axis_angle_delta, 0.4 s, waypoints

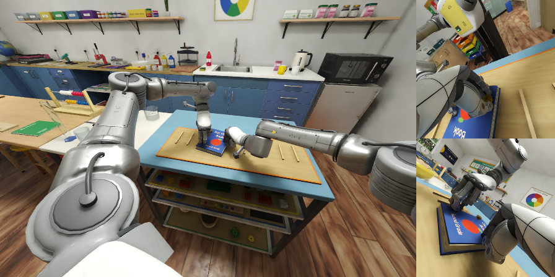R 632 349 40, 23 51 -83, 35 76 55, 0, tips 22 48 87, 18 56 136, 6 47 81, -11 36 72. L 561 450 48, -1 0 -100, 66 75 0, 15, tips 16 -34 134, 25 -65 135, 6 -65 135, -11 -46 60. Base. Camera 122 57 489, 63 50 -59, 62 -78 0

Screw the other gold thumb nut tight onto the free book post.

right position: 0.1 0.0 -0.9; rotation: -0.95 0.30 -0.12 0.6; thumb: 0.0 0.0 0.0; index: 0.1 -0.5 -0.1; middle: 0.0 0.0 0.0; ring: 0.0 0.0 0.0
left position: 0.1 0.0 0.0; rotation: -0.01 0.00 -1.00 22.7; gripper: 0.0; thumb: -0.1 -2.7 -1.1; index: -0.2 1.3 -0.5; middle: 0.0 1.3 -0.6; ring: 0.0 0.0 0.0
base: 0.0 0.0 0.0
